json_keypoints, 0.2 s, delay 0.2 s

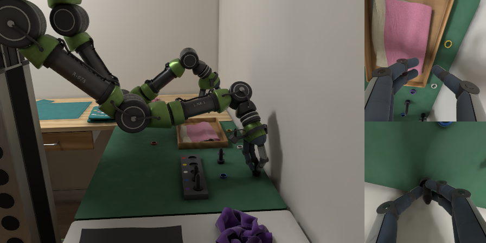R 736 -173 37, 12 0 -99, -34 94 -5, 5, tips 0 -11 144, 12 9 146, -12 11 146. L 640 193 127, 12 0 -99, 98 16 12, 23, tips 0 20 145, 12 -19 146, -12 -20 146. Base. Camera 465 -1064 509, 3 94 -33, 100 -4 -2
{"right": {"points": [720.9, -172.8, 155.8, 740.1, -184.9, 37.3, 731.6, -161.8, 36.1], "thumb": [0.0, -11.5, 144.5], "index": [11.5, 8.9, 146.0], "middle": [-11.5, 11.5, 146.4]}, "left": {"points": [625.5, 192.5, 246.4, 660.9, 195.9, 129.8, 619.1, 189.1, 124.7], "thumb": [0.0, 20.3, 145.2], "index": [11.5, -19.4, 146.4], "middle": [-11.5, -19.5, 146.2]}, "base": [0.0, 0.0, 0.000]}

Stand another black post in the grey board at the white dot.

{"right": {"points": [715.7, -172.9, 173.2, 734.0, -182.8, 54.6, 727.2, -164.0, 53.6], "thumb": [0.0, -8.0, 143.2], "index": [11.5, 6.8, 145.1], "middle": [-11.5, 6.6, 144.5]}, "left": {"points": [625.6, 192.6, 246.4, 661.2, 195.9, 129.8, 619.0, 189.1, 124.7], "thumb": [0.0, 21.1, 144.9], "index": [11.5, -19.2, 146.4], "middle": [-11.5, -20.2, 146.1]}}
